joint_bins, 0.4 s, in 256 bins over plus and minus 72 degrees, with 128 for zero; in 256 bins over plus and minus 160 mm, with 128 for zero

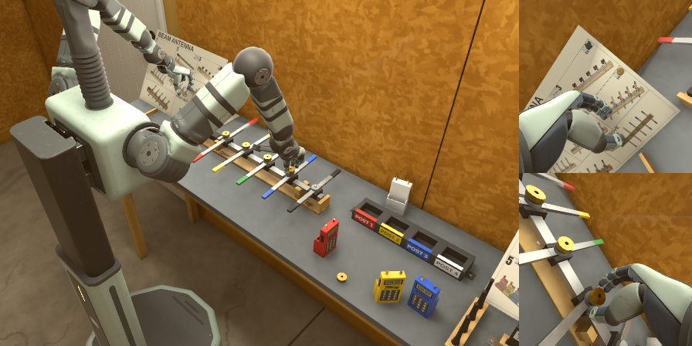R joints 135 16 -10 118 -15 17 -33, 496 -260 95, 0 0 -100, 97 23 0, 36, tips 13 15 105, 20 64 105, 5 64 105, -8 34 55. L joints 147 17 -4 118 2 8 -17, 514 279 166, -1 0 -100, -100 -1 1, 37, tips 13 -14 104, 20 -64 106, 5 -64 105, -9 -34 56. Torso joints 782. Base. Camera -380 -960 1031, 55 53 -65, 68 -73 -2

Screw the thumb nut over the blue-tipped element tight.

114 136 121 92 89 63 62 115 128 128 128 128 128 128 128 128 128 128 128 128 128 128 128 128 128 128 128 115 128 128 128 128 128 128 128 128 128 128 128 128 128 128 128 128
